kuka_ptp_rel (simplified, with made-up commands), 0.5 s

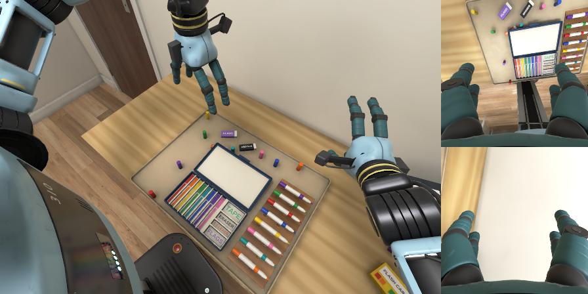R joints 94 64 -100 111 58 -17 32, 610 -148 1069, 75 56 -35, 26 24 93, 112, tips 19 -66 131, 19 66 131, -19 66 131, -19 -66 131. L joints 120 41 -97 104 -65 97 -27, 429 138 1116, 0 0 -100, 0 -100 0, 112, tips 19 66 131, 19 -66 131, -19 -66 131, -19 66 131. Torso joints 691. Base. Camera 225 -176 1431, 35 43 -83, 75 -67 -3

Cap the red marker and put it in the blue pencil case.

R: PTP_REL {A1 -7.57, A2 -3.78, A3 5.54, A4 -6.51, A5 39.35, A6 -29.13, A7 -17.11}
L: PTP_REL {A1 -0.10, A2 0.02, A3 -0.06, A4 0.08, A5 -0.09, A6 -0.11, A7 0.02}
SET_torso({t1 1.0})
